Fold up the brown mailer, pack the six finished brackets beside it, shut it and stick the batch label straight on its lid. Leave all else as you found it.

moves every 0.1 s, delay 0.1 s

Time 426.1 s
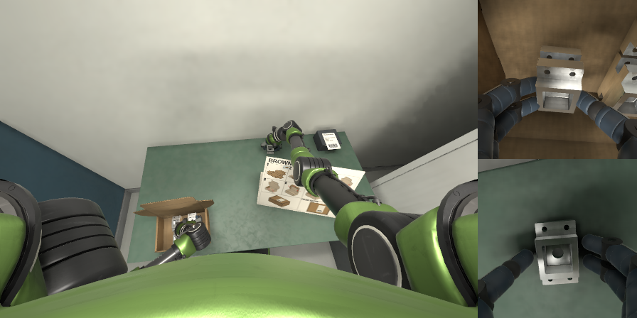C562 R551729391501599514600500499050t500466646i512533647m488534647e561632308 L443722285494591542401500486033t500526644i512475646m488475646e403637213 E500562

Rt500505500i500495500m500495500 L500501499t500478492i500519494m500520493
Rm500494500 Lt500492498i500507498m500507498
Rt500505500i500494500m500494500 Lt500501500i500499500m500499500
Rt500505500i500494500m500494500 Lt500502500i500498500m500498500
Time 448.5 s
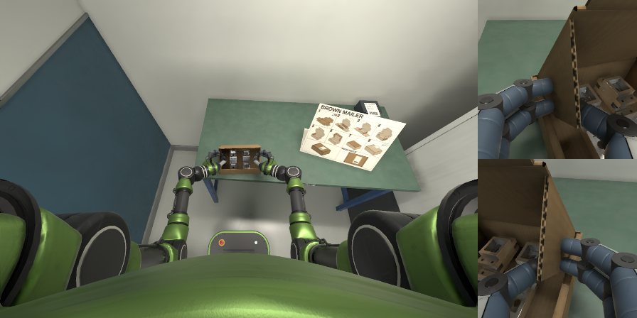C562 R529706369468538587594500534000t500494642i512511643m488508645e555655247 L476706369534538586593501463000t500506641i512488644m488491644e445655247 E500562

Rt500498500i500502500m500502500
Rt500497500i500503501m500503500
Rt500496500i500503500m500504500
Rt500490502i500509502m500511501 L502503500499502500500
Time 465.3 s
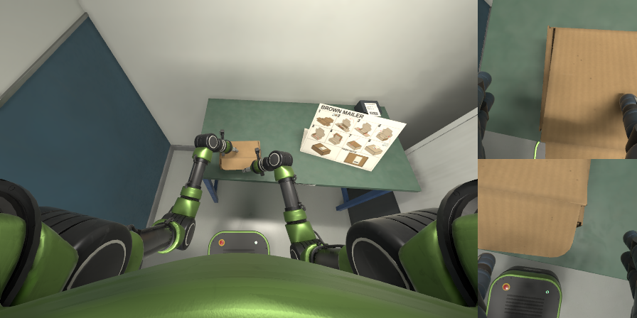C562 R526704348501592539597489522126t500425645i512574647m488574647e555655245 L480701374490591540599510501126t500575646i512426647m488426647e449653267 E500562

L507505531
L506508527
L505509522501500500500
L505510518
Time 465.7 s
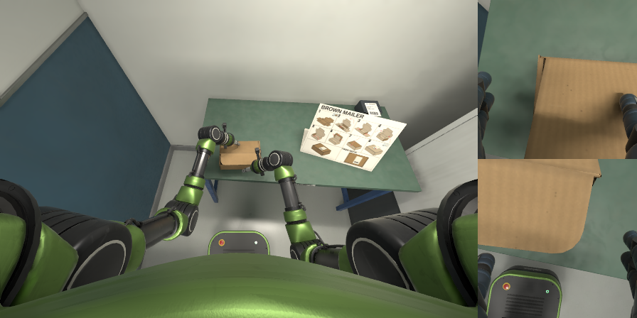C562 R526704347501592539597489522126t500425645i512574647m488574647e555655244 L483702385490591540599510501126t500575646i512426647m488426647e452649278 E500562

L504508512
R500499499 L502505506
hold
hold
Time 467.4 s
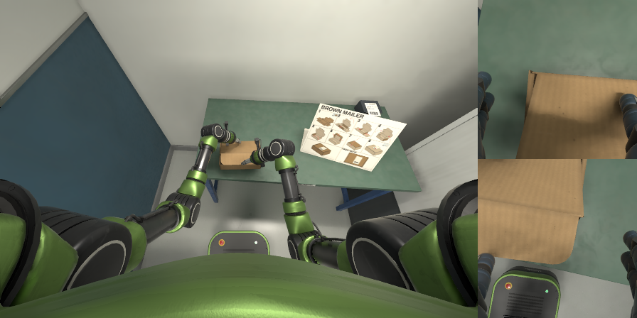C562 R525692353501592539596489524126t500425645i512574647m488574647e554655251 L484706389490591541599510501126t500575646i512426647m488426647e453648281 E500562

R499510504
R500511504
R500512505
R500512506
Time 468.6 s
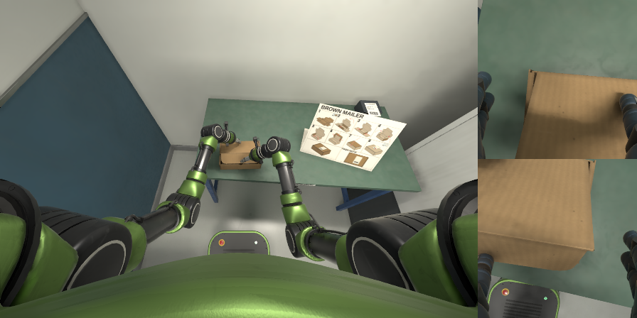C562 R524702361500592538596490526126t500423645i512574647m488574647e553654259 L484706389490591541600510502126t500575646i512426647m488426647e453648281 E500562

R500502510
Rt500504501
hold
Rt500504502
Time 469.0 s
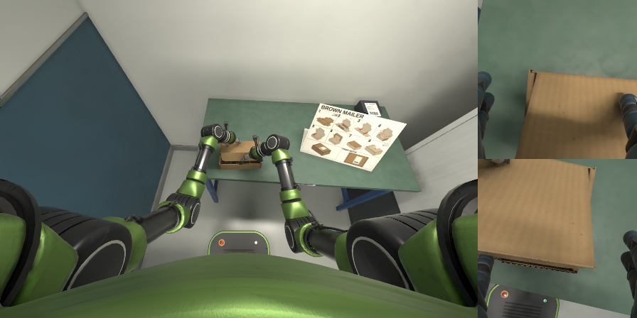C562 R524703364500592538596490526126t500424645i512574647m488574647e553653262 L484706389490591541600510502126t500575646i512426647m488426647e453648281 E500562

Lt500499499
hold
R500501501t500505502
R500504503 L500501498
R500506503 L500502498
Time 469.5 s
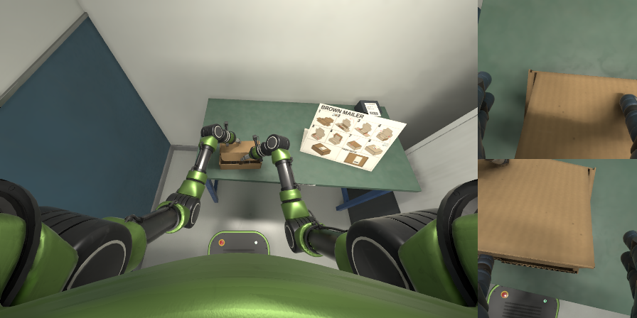C562 R524703364499592538596490526126t500424645i512574647m488574647e553653262 L484706389490591541600510502126t500575645i512426647m488426647e453648281 E500562

R500508502 L500502497t500500501
R501508501 L500502497
R501508501 L500502497
R501509500 L500503497
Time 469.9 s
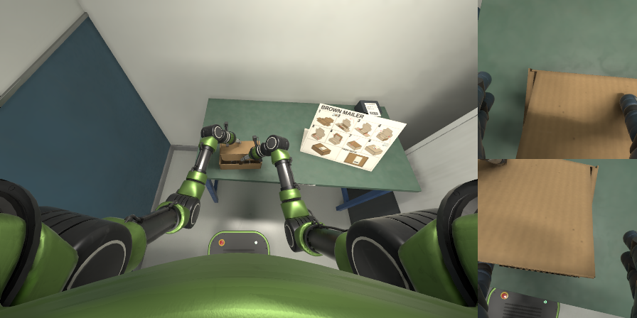C562 R524706365499592538596490526126t500425645i512574647m488574647e553653263 L485706388491591541600509502126t500575645i512426647m488426647e453648281 E500562

R501510499 L500503497
R501510498t500505502 L500504496
R500510497 L500504496
R500508497
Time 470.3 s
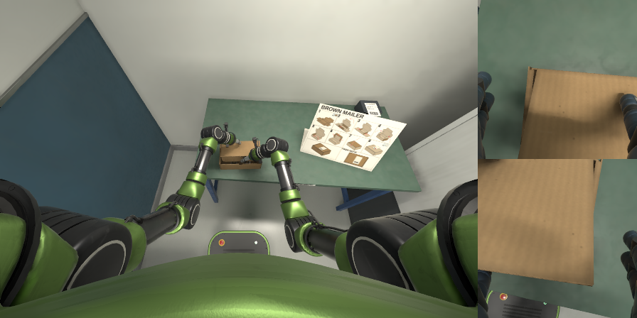C562 R524709365499592538596490526126t500425645i512574647m488574647e553653262 L484707388491591541600509502126t500575645i512426647m488426647e452649280 E500562

R500505498
Lt500499501
hold
hold
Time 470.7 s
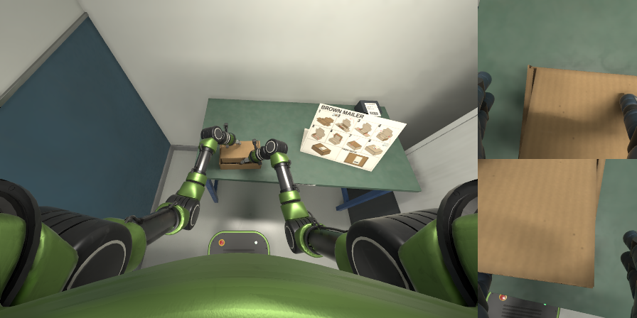C562 R524711364500592539596490526126t500425646i512574647m488574647e553653261 L484707388491591541600509502126t500575646i512426647m488426647e452649280 E500562

R501498497 L500502497
R501496493 L501503497
R502493489t500503501
R502490486 L501504496
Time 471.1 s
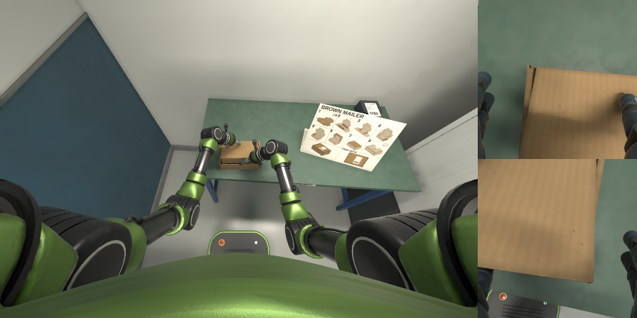C562 R524710362500592538596489526126t500427646i512574647m488574647e553654259 L485707387491591541600509502126t500575646i512426647m488426647e452649280 E500562

R503485485 L500505496
R504481486 L500506496
R505477492t500498499 L500507496
R505476501t500497499 L500508496t500500499
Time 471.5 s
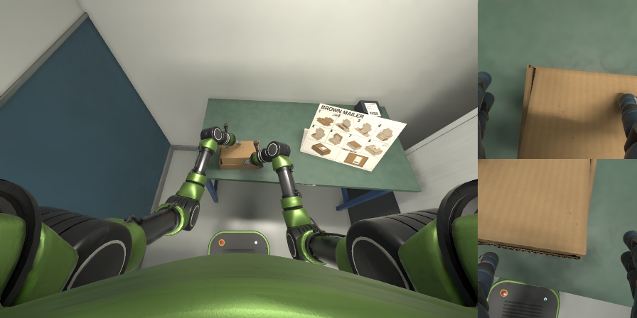C562 R525705358500592539596489525126t500428647i512574647m488574647e554654256 L485708387492591542600508502126t500575646i512426647m488426647e452649280 E500562

R505481511 L501509495
R504487518 L501507496
R503497522 L501507496
R502504522 L500507496
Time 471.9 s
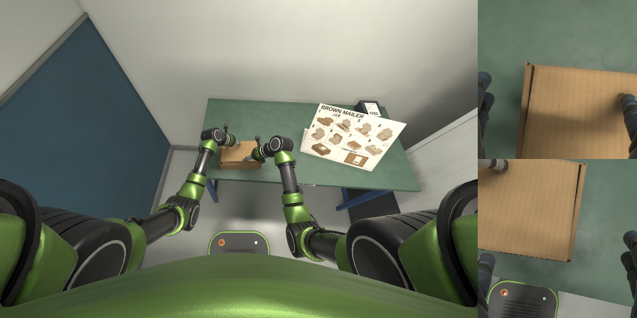C562 R527699362500592539596489525126t500425646i512574647m488574647e554654258 L485709387492591541600508502126t500575645i512426647m488426647e452649279 E500562

R501505515 L500507496
L500507496
R500500501 Lt500500501
hold
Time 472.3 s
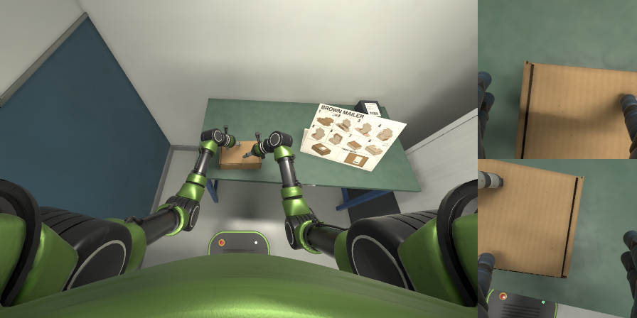C562 R527701367500592539596489525126t500425646i512574647m488574647e553653264 L485710386492591541600508502126t500575645i512426647m488426647e452649279 E500562

hold
hold
R497510501
R494518502
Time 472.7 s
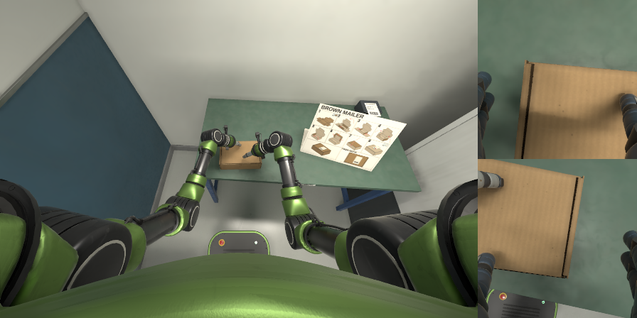C562 R527701367500592539596489525126t500425646i512574647m488574647e553653264 L485710387492591542600508502126t500575646i512426647m488426647e452649279 E500562

R493521502
R495517501 L501504497
R498513500 L501499497
R499511500 L501493497
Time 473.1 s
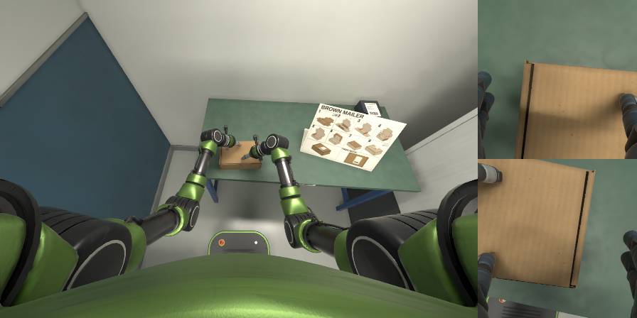C562 R525708368500592539596489525126t500425646i512574647m488574647e553653265 L485710387492591541600507502126t500575646i512426647m488426647e452649279 E500562

R499510500 L500487497
R500510499 L500482499
L500481500
R499509499 L499483501
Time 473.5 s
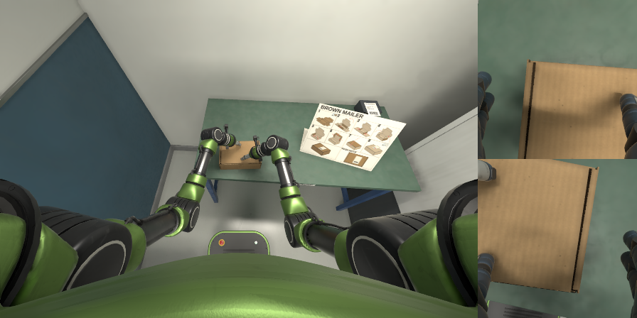C562 R524710369498592539596491525126t500424645i512574647m488574647e552653266 L484706386491591541600510501126t500575646i512426647m488426647e452649279 E500562

L499488501
hold
hold
Rt500502501
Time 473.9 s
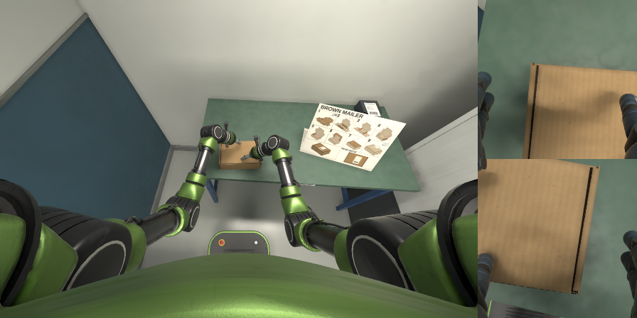C562 R525710369496592538596493526126t500424645i512574647m488574647e553653266 L484703386490591541599510501126t500575646i512426647m488426647e452649279 E500562

L499499500
hold
Rt500502501
hold
Rt500502501 L498500501
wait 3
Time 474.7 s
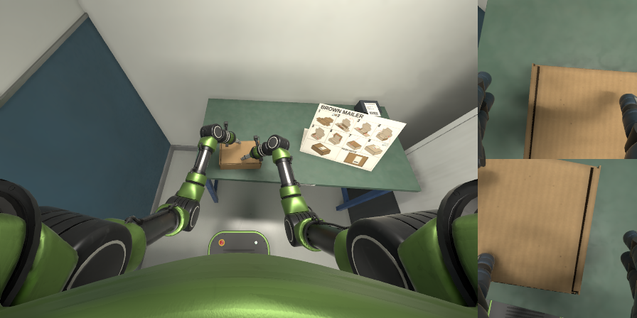C562 R525710369496592538596493526126t500424645i512574647m488574647e553653267 L484703387490591541599510501126t500575646i512426647m488426647e452649280 E500562

R498509498
R498511498t500503501
R498513498
R499514498
R499514498
hold
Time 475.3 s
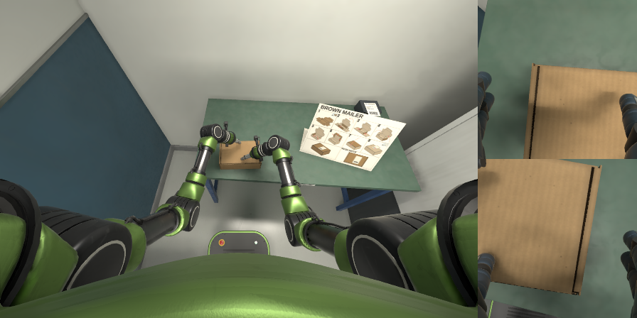C562 R524710369495592539596495526126t500425645i512574647m488574647e553653267 L484703387490591541599510501126t500575646i512426647m488426647e452649280 E500562

Rt500503502
hold
Rt500504502
hold
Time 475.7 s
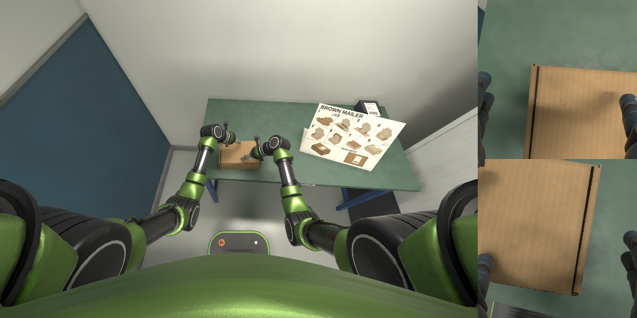C562 R525711369494592538596496526126t500424645i512574647m488574647e553653267 L484703387490591541599510501126t500575646i512426647m488426647e452649280 E500562

hold
R497508497
R498504497t500505502
R498499497
R498495498
R499490497
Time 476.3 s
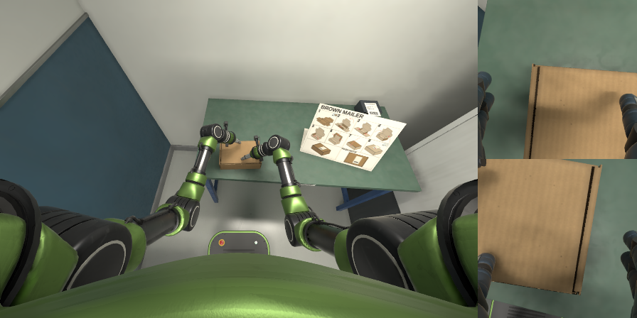C562 R525710368496592538596494526126t500425646i512574647m488574647e553653266 L484703386490591541599510501126t500575646i512426647m488426647e452649279 E500562

R500486496
R502482494t500500501
R502482494t500497499
R502487495
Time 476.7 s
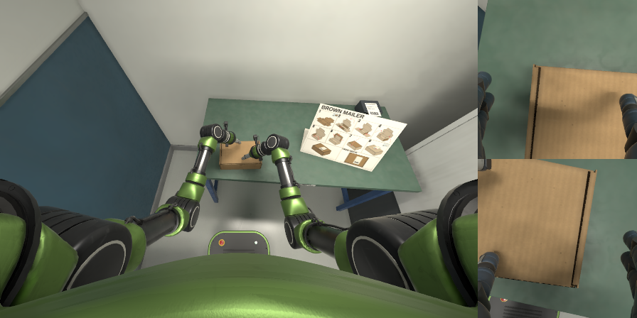C562 R525706367499592539596490525126t500428647i512574647m488574647e553653264 L484703386490591541599510501126t500575646i512426647m488426647e452649278 E500562

hold
R500498499
hold
hold
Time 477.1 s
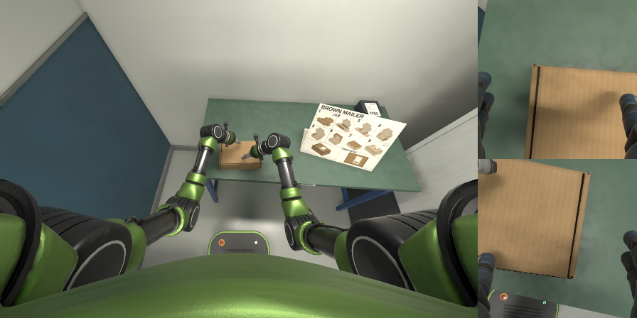C562 R525703366500592539596489525126t500425646i512574647m488574647e553653263 L484703386490591541599510501126t500575646i512426647m488426647e452649279 E500562

hold
R517499498502504503500 L483499487502500498500
R535500497504508506500 L466500476503500496500
R548501496506511508500 L452501466504500494500
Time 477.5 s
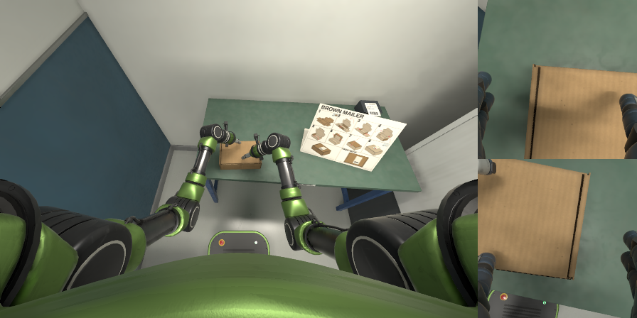C562 R526703366500592539596490524126t500425646i512574647m488574647e553653263 L483702385491591541600510501126t500575646i512426647m488426647e452649277 E500562

R550503495506512509500 L450501464505500494500
R550507496506512508500 L450505464505500494500
R549513496505511508500 L452510465505500494500
R543519498505509506500 L454515467504500494500
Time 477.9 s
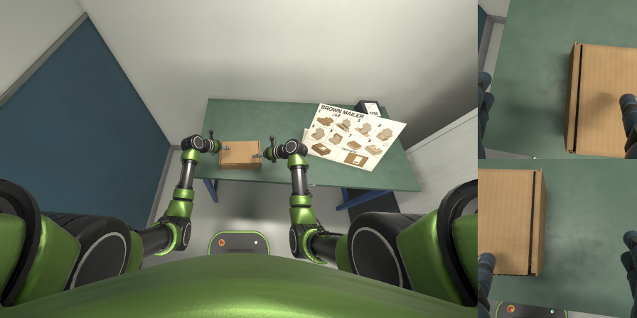C562 R545704366496589546600500509126t500425646i512574647m488574647e556654255 L465704373498588547600501501126t500575646i512426647m488426647e445654259 E500562

R535523498504507505500 L458519470504500494500
R524526499 L468525479
R513529499 L479532488
R504529499 L492535496
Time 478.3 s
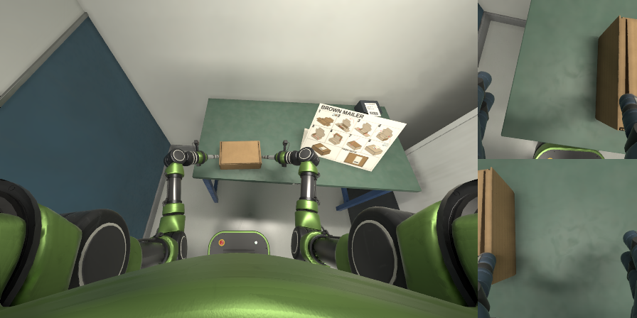C562 R556711365494586550600505502126t500425646i512574647m488574647e557654254 L452709365504586550600495501126t500575646i512426647m488426647e444655251 E500562

R498528499 L500533499
R495519499 L505523499
R493510499 L507512499
R493503499 L507504499
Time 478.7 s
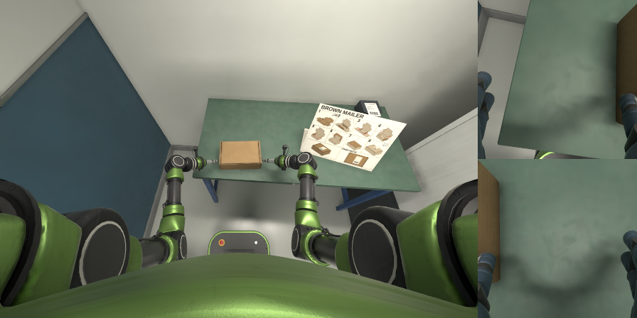C562 R556721365495586550600505502126t500425646i512574647m488574647e557654255 L451720364504586550600495501126t500575646i512426647m488426647e444655252 E500562

R493501498 L507501499
hold
hold
Rt500497498 L501500499t500501499
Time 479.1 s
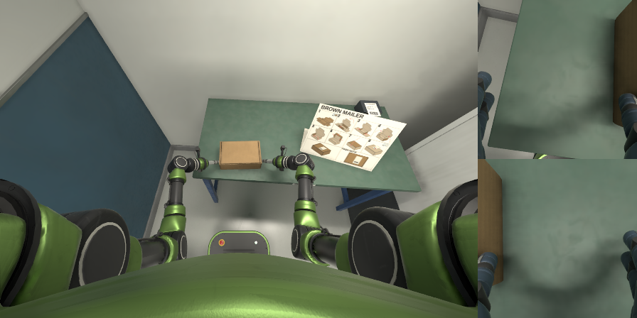C562 R554721365495586550600505501126t500427647i512574647m488574647e557654255 L453721364504586550600495501126t500574646i512426647m488426647e444655252 E500562

Rt500496498 Lt500502499
hold
R499500499t500495498 Lt500503499
Rt500495498 Lt500503498
R498500498t500494498 L502500499t500504498
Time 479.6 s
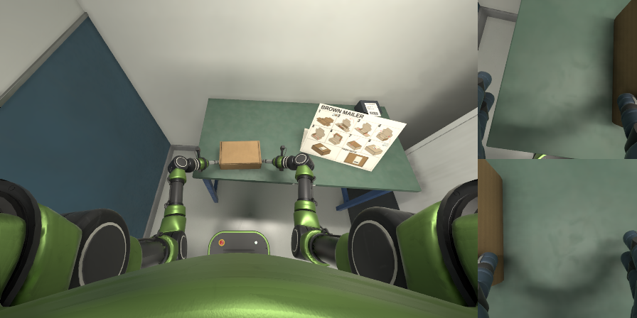C562 R554722365495586550600505501126t500427646i512574647m488574647e557654255 L453722364504586550600495501126t500573646i512426647m488426647e444655252 E500562

R497499498 L503499499
R496496500498500500500t500494497 L503496500498500500500
R497492502495500500500t500493496 L502492502495501500500t500505498
R498486506491500500500t500491496 L501486506492501500500t500507497
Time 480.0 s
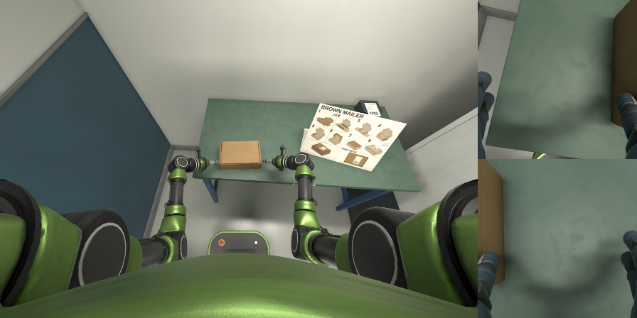C562 R554721365495587549600505501126t500429647i512574647m488574647e557654255 L453721364504587549600495501126t500572647i512426647m488426647e444655252 E500562

R498482509489500500500t500490496 L500481509489501499500
R498479512487499500500t500490496 L501479512488501499500t500508497
R498478513486499500500t500490495 L501478514486501499500t500509496
R498477515485499500500t500490495 L501478516485501499500t500510496
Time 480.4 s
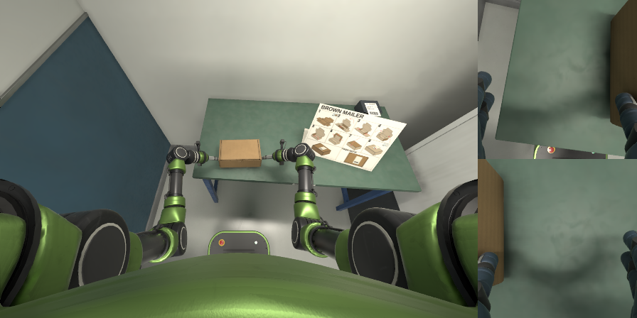C562 R554716368495593538600505501126t500427647i512574647m488574647e558653261 L453716367504592538600495501126t500571647i512426647m488426647e443654259 E500562

R498477517485500500500t500489495 L501477518485500499500t500511495
R497478519485500500500t500489495 L501478519485500499500t500512495
R497479520484499501500 L502479520485500499500t500512494
R497481520485499501500t500488494 L502481520485501499500
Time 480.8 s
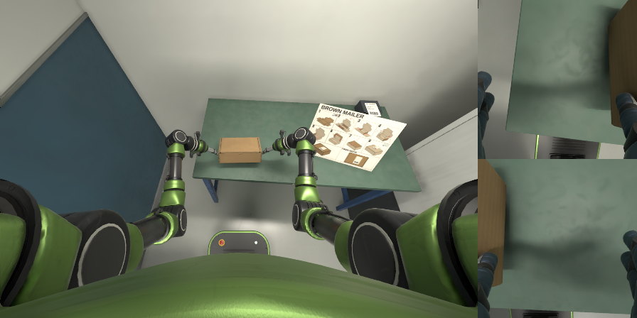C562 R554709373496598521600504501126t500427646i512574647m488574647e560650274 L453709372504598521600495501126t500572647i512426647m488426647e442651272 E500562

R497483520485499501500 L502483520485501499500t500513494
R497485520486500500500 L502485520486501499500t500514493
R497486519487500500500t500487494 L502486519487500499500
R497488518488500500500t500487493 L502488519488500499500t500514493
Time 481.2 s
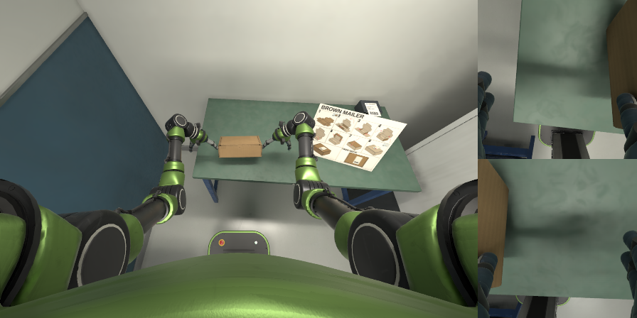C562 R554705380496600503600504501126t500427646i512574647m488574647e562643290 L453704379504600503600496501126t500573647i512426647m488426647e441645288 E500562

R497489517490499501500t500487493 L502489517490500499500t500514493
R496492511493499501500t500487493 L503492512493501499500t500515493
hold
R497496500t500486493 L503497501499500499500t500515492
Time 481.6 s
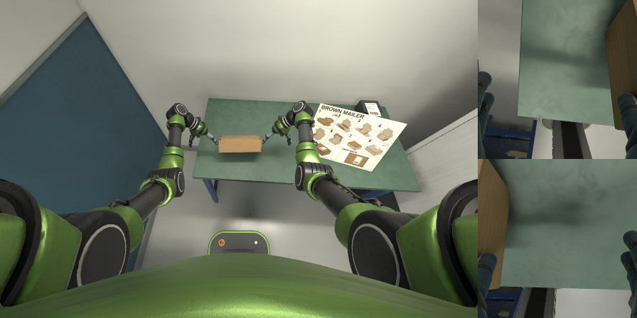C562 R554702384496600492600504501126t500427646i512574647m488574647e563634303 L453702384505600492600496501126t500573646i512426647m488426647e440637301 E500562

hold
hold
Rt500485493 Lt500515492
Lt500515492
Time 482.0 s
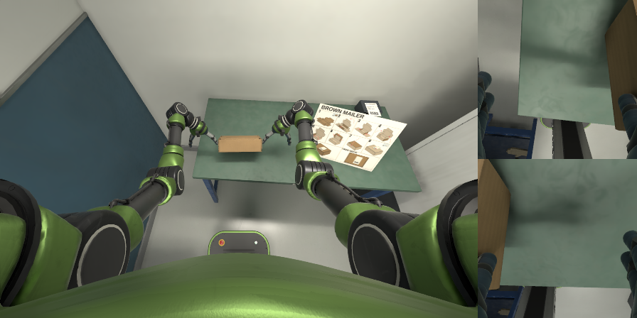C562 R554702385496600491600504501126t500426646i512574647m488574647e563634304 L453702384504600492600496501126t500574646i512426647m488426647e440637302 E500562

R496500495503500501500 L504500494503500499500t500516492
R496503489507500501500t500485492 L504502488507500499500
R496506482510500502500 L504505482510500499500
R497508478512501502500t500484492 L504508479512499499500
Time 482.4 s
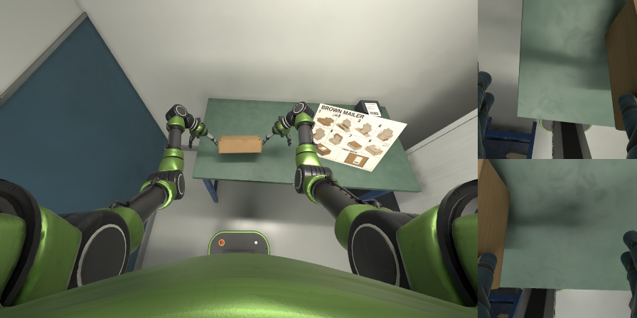C562 R554702383496600496600504501126t500427646i512574647m488574647e562636301 L453702382505600496600496501126t500574646i512426647m488426647e440639299 E500562

R497510477513501501500 L504509478514499499500
R497512476514501501500t500483491 L504511477515499499500t500516491
R496513477515500501500 L504513477515500500500
R496515477515500501500 L504514478515500500500t500517491
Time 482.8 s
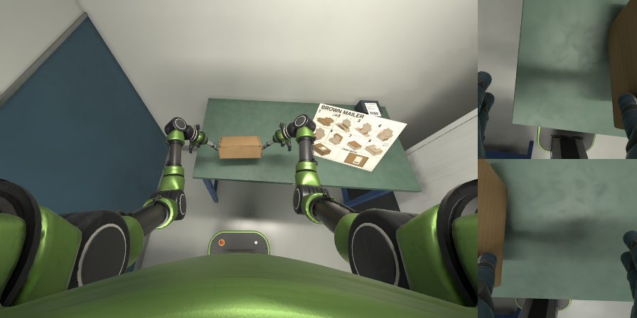C562 R554707376496599513600504500126t500426646i512574647m488574647e561647282 L453707375504599514600496501126t500574646i512426647m488426647e441649280 E500562

R496516479515500501500t500483490 L504515479515500499500
R497516480515500502500 L504516480515500499500
R497517482514500502500 L504516482514500499500
R497517484513500501500t500482490 L504516484513500499500t500517491
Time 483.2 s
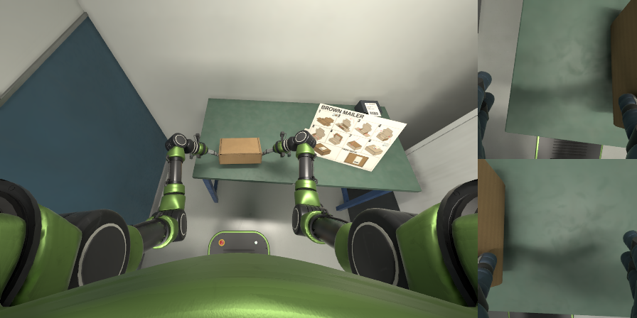C562 R554712370496596528600504501126t500426646i512574647m488574647e560651271 L453712370503596528600496501126t500574646i512426647m488426647e442652269 E500562

R496516486512500501500 L504516486512500499500
R496515488511500501500 L504515488512500499500
R496514489510500502500t500482490 L504513490511500499500t500518491
R496512491509500502500 L504512492509500499500t500518490
